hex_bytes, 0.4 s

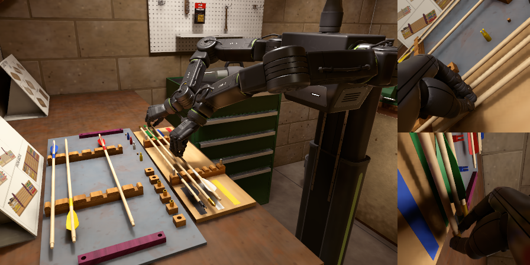R -193 404 1120, -36 76 54, -90 -12 -43, 1, tips 13 29 104, 14 47 106, 6 37 58, -8 35 51, -18 33 46. L -57 396 831, -1 100 -1, 90 1 43, 0, tips 11 -36 105, 19 -42 105, 5 -43 103, -8 -34 52, -18 -33 48. Base. Camera 445, 0 36 93, 100 -1 0

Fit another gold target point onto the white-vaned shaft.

82D7FB7DA800800800FFF800800800800800800800800800800800800800800800800800800800800800FE9800800800800800800800800800800800800800800800800800800
